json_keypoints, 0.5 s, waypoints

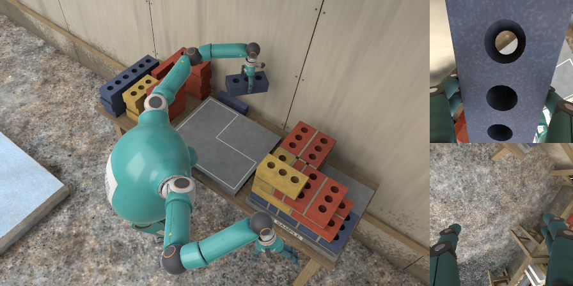R 310 -595 467, 26 -26 -93, 85 -39 35, 126, tips 0 -75 146, 12 74 147, -12 74 147. L 583 371 345, 0 7 -100, -10 -99 -7, 96, tips 0 60 146, 12 -53 147, -12 -53 147. Base. Camera -59 -910 1704, 21 56 -80, 95 -30 4
{"right": {"points": [278.5, -563.7, 578.4, 247.3, -566.0, 441.4, 371.9, -623.1, 491.9], "thumb": [0.0, -74.9, 145.6], "index": [11.5, 73.6, 146.7], "middle": [-11.5, 73.6, 146.7]}, "left": {"points": [582.9, 363.3, 464.4, 577.3, 313.5, 340.9, 589.4, 428.8, 348.5], "thumb": [0.0, 60.4, 145.6], "index": [11.5, -53.0, 146.6], "middle": [-11.5, -52.8, 146.8]}, "base": [0.0, 0.0, 0.000]}

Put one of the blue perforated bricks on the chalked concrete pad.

{"right": {"points": [276.8, -565.0, 578.2, 245.8, -567.1, 441.2, 370.3, -624.3, 491.9]}, "left": {"points": [492.4, 376.2, 320.6, 509.3, 337.2, 197.4, 468.5, 429.9, 204.3], "thumb": [0.0, 21.2, 142.8], "index": [11.5, -21.4, 143.5], "middle": [-11.5, -21.2, 143.6]}, "base": [-0.1, 0.2, 0.000]}
